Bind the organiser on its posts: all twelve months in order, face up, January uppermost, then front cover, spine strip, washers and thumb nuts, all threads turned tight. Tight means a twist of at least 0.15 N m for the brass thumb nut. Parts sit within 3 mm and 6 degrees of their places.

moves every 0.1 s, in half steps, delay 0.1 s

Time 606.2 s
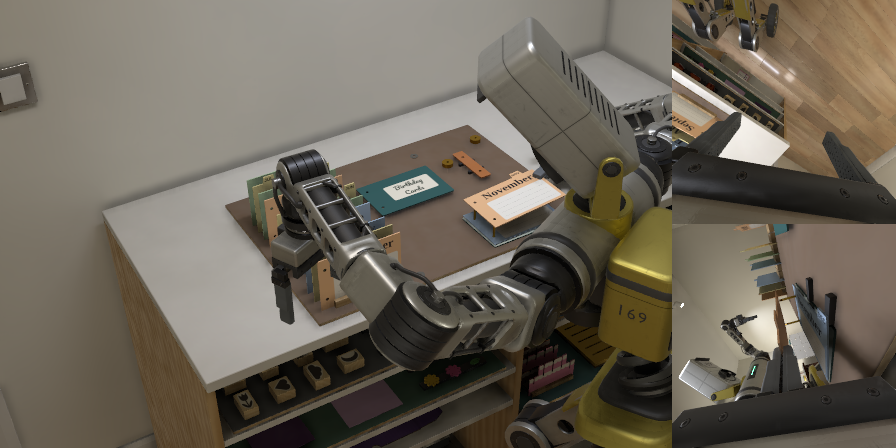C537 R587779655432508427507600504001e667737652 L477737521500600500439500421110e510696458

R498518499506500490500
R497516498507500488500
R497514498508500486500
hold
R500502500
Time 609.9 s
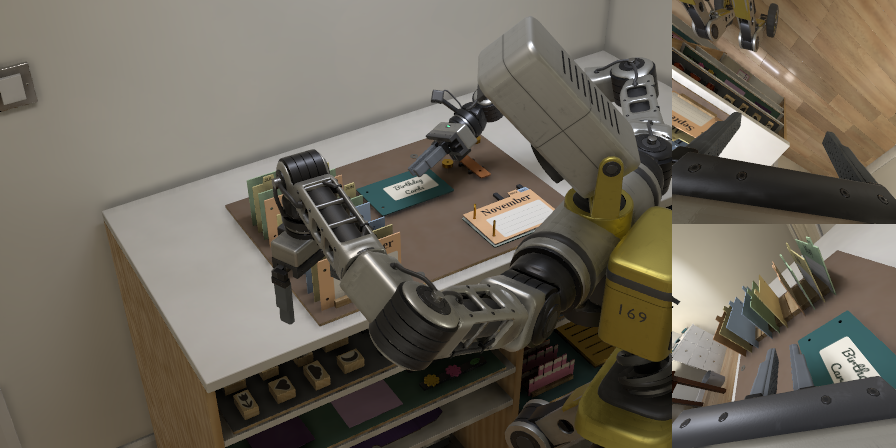C537 R522772656424540449463539585017e632733668 L477737521500600500439500421110e510696458

R417492485528496523500
R419494484528496523500
R422496483525496521500
R432502482519498515500
R442508481511500509500
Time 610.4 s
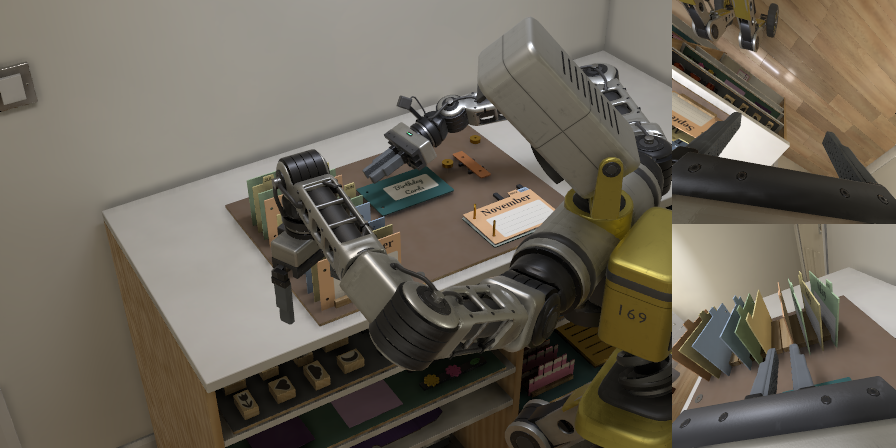C537 R499771652418535455454507589017e614737669 L477737521500600500439500421110e510696458

R454512481504500505500
R462514481
R474512485
R483506490
hold
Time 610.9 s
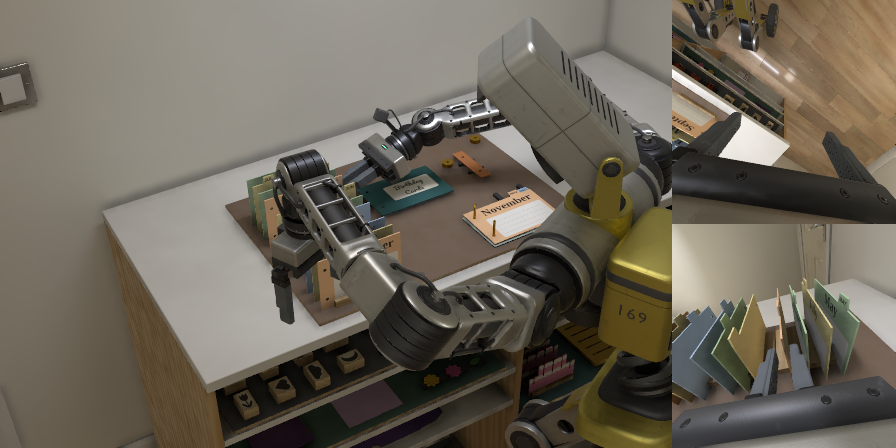C537 R487774647417534456454500589017e603740667 L477737521500600500439500421110e510696458

R498500499
hold
hold
R500500500500500500483
hold
hold
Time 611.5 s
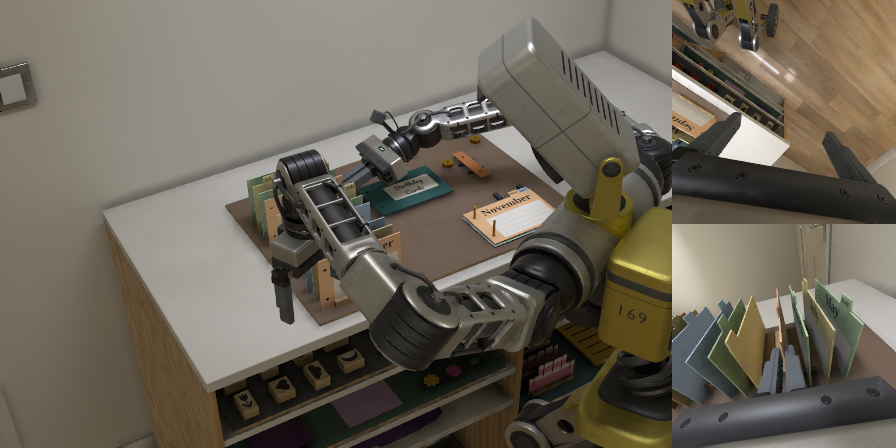C537 R486774647417534457454500589001e602740667 L477737521500600500439500421110e510696458

hold
R502496501
R503486502
R507468504
R514450508498500499500
R528452516492502493500
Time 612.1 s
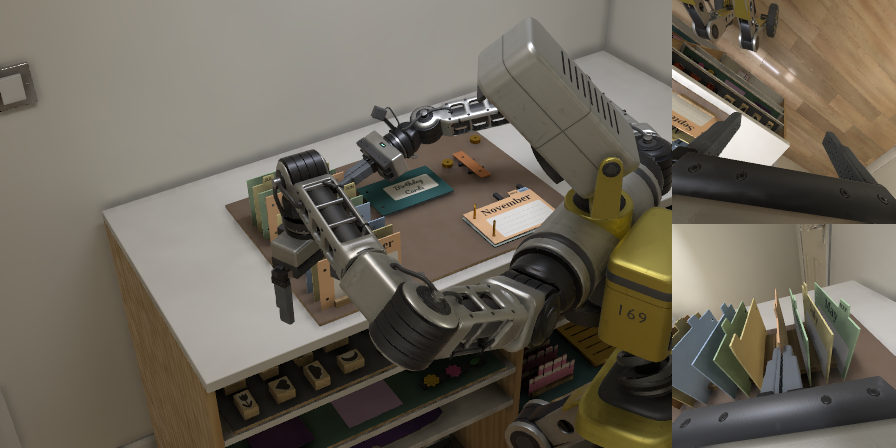C537 R487770647417534457454500589001e603738667 L477737521500600500439500421110e510696458

R546464524486502488500e540464507
R561478530479502484500e544472507
R570490535474502481500e557484505
R575498538470504481500e555494504
R577498539470504481500
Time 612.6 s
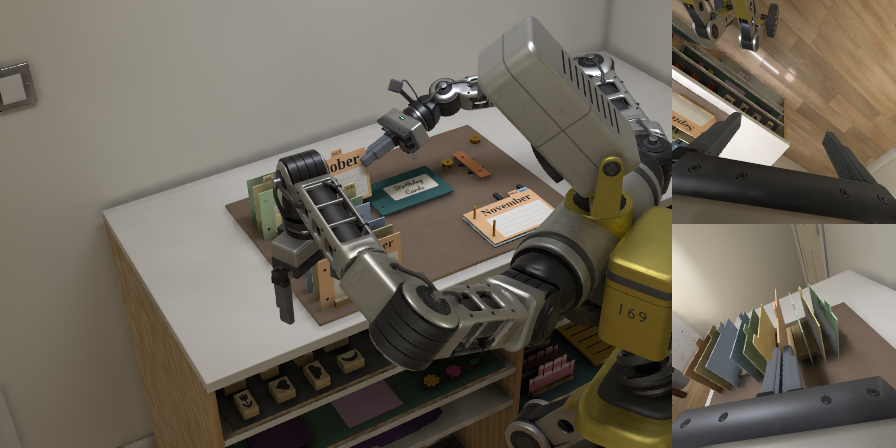C537 R500762654420537453457519588001e615730669 L477737521500600500439500421110e510696458

R578496537469504482500
R578498537469504482500
R577500539469504482500
R577500539469504485500
R579502531468504484500
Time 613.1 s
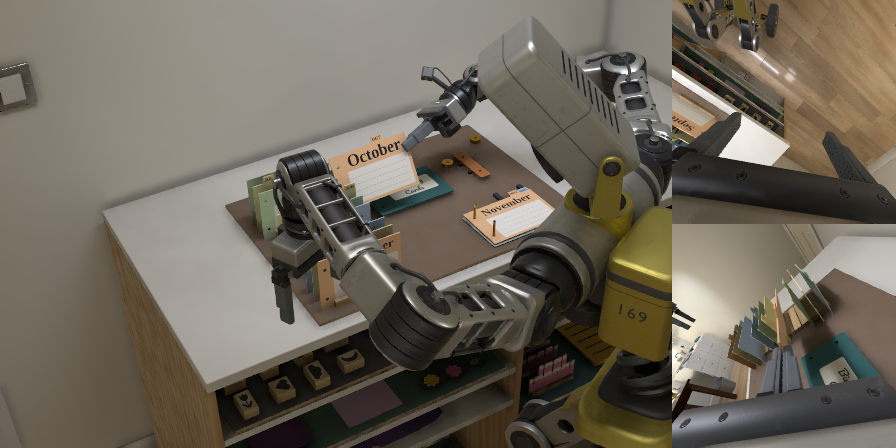C537 R522761665424535445467551579001e630730668 L477737521500600500439500421110e510696458

R579504519468504484500
R579510506468502484500
R579516490468500484500
R581518479468500484500
R581520475469500485500
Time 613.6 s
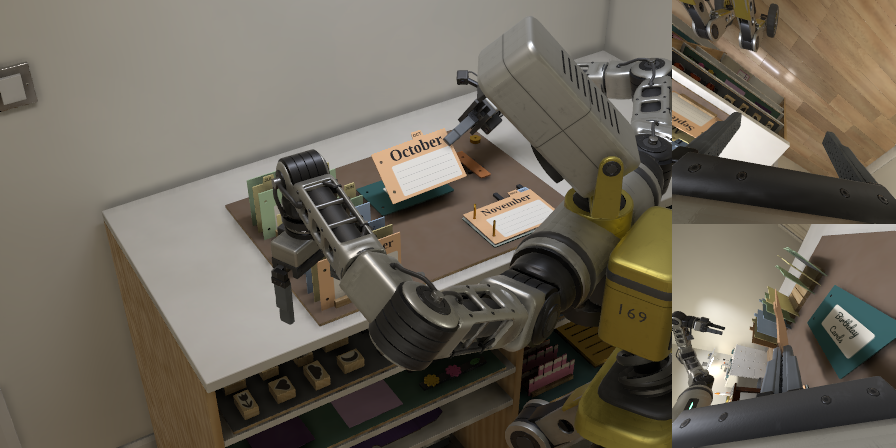C537 R544763668427528438479577560001e644733665 L477737521500600500439500421110e510696458

R580520476468500487500
R580520476467500486500
R580520476468498484500
R580518476468498484500
R577518477468500484500
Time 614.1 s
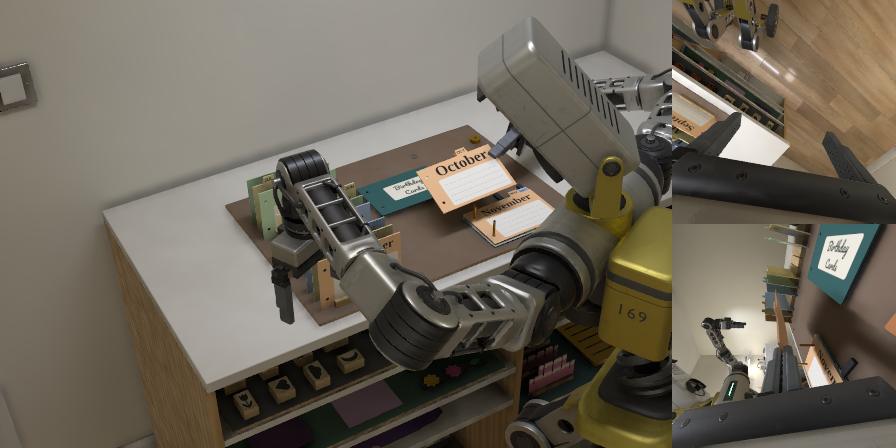C537 R566769661430518431491594533001e659736658 L477737521500600500439500421110e510696458

R575520478468500484500
R565522479471498486500e527504476
R550524485479498488500e516506484
R531524490488498493500e506502494
R514520496495498497500e496502500
